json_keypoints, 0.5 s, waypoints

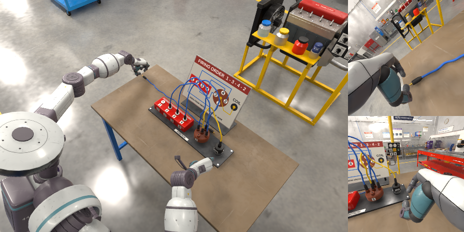R 700 -263 160, 40 44 -81, 85 -51 14, 15, tips 24 33 133, 26 83 136, 9 54 93. L 960 634 38, 3 9 -100, -100 -3 -4, 15, tips 24 -33 133, 26 -83 136, 9 -54 93. Base. Camera 173 -640 1369, 41 46 -79, 75 -66 0
{"right": {"points": [652.5, -315.0, 256.8, 685.2, -253.6, 157.5, 715.2, -271.4, 162.6], "thumb": [24.3, 33.1, 132.9], "index": [25.5, 83.1, 135.6], "middle": [8.7, 54.4, 93.0]}, "left": {"points": [956.0, 622.7, 157.4, 942.8, 633.0, 37.3, 977.6, 634.0, 38.6], "thumb": [24.0, -33.3, 133.3], "index": [25.5, -82.8, 135.5], "middle": [8.8, -54.4, 92.5]}, "base": [0.0, 0.0, 0.000]}

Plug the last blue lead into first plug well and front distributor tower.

{"right": {"points": [653.0, -315.3, 256.4, 685.7, -253.8, 157.2, 715.7, -271.6, 162.2], "thumb": [24.8, 32.9, 133.5], "index": [25.5, 83.3, 135.6], "middle": [8.8, 54.2, 92.4]}, "left": {"points": [957.8, 597.4, 125.7, 943.6, 607.9, 5.7, 978.2, 609.4, 6.8], "thumb": [23.9, -33.2, 133.4], "index": [25.4, -82.8, 135.5], "middle": [9.1, -54.8, 92.4]}, "base": [-0.1, 0.0, 0.000]}
